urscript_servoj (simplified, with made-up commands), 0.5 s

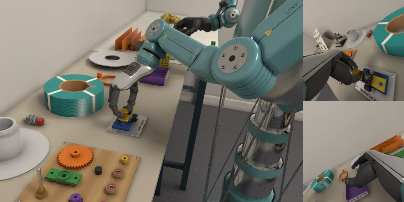R joints -45 95 -45 124 98 77 46, 241 -380 187, 67 63 -39, 68 -74 -2, 22, tips 15 21 124, 15 73 125, 6 44 74. L joints 39 0 -70 78 -3 -101 102, 441 18 67, 0 0 -100, -78 -63 0, 18, tips 15 -30 124, 22 -62 125, 4 -63 125. Torso joints 416. Base. Camera 443 686 450, -10 -88 -46, -99 7 9
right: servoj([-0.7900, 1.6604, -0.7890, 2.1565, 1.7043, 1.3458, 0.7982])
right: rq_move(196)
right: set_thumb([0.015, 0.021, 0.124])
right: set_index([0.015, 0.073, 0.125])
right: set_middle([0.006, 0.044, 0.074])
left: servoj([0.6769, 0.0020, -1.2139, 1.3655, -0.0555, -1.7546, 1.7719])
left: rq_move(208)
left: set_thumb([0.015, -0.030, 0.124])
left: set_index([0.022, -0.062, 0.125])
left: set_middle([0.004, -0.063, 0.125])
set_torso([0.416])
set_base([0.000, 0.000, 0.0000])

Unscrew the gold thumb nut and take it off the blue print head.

right: servoj([-0.7900, 1.6595, -0.7887, 2.1553, 1.7036, 1.3449, 0.7987])
right: rq_move(195)
right: set_index([0.016, 0.073, 0.125])
right: set_middle([0.006, 0.044, 0.075])
left: servoj([0.6773, 0.0005, -1.2138, 1.3624, -0.0557, -1.7545, 1.7697])
left: rq_move(247)
left: set_thumb([0.019, -0.047, 0.119])
left: set_index([0.020, -0.053, 0.121])
left: set_middle([0.004, -0.058, 0.123])
set_base([0.000, 0.000, -0.0001])
